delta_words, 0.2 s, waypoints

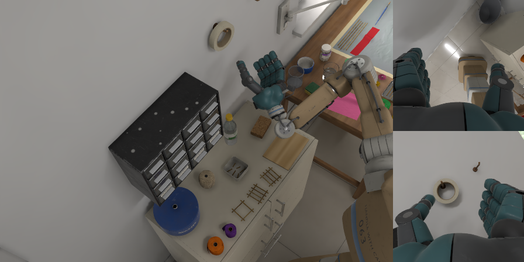R 83 1102 978, -34 -44 83, 66 52 55, 116, tips 0 -73 180, 43 69 184, 14 69 184, -14 69 184, -43 69 184. L -167 1377 12, 0 100 0, -9 0 100, 156, tips 0 97 180, 43 -93 183, 14 -93 183, -14 -93 183, -43 -93 183. Camera 1653, -10 84 53, 99 12 0

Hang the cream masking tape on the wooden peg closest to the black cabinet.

done
